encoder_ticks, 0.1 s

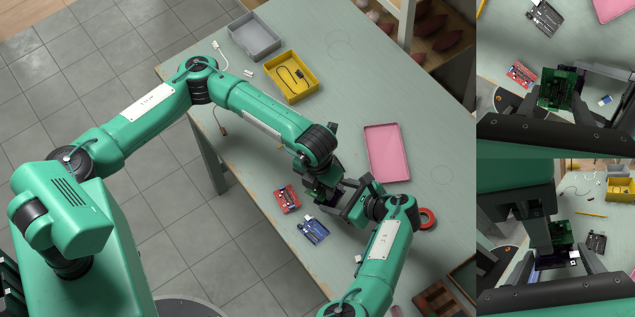R joints 93 10 -122 61 -4 67 -110, 624 80 101, -47 74 -48, 83 56 4, 74. L joints 78 29 -76 97 -99 100 -81, 595 101 122, -1 1 -100, 55 -83 -1, 52. Torso joints 584. Camera 329 -616 1595, 7 51 -86, 93 -35 -14
3108,2162,665,2740,2008,2811,796,74,2939,2375,1184,3148,916,3183,1130,52,584

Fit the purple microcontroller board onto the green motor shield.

3107,2162,665,2739,2008,2812,796,64,2939,2368,1182,3138,914,3181,1127,42,584
